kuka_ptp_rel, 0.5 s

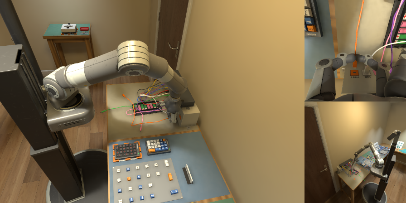R joints 44 55 44 103 -62 51 -69, 599 -84 873, 1 7 -100, 18 98 7, 0, tips 0 -11 159, 30 127 155, 0 9 162, -30 126 156. Torso joints 824. Base. Camera 150 -727 1716, 33 66 -68, 92 -39 7

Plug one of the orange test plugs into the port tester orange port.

PTP_REL {A1 0.80, A2 1.16, A3 0.25, A4 -0.55, A5 -0.35, A6 -3.38, A7 0.05}
